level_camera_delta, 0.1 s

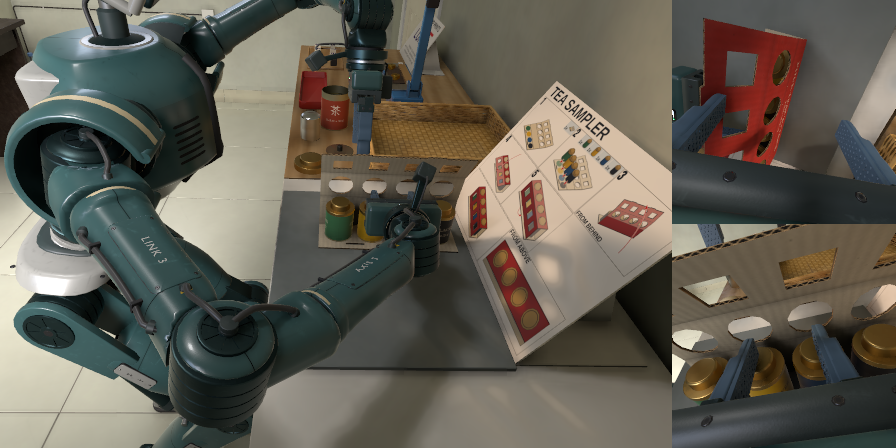R 121 424 661, -1 25 97, 100 0 1, 54. L 60 347 714, 1 97 -26, -1 26 97, 110. Base. Camera 519, 3 59 81, 100 -5 0

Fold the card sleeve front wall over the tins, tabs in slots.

R500505500499500500500 L501512483500500500500 B500500500
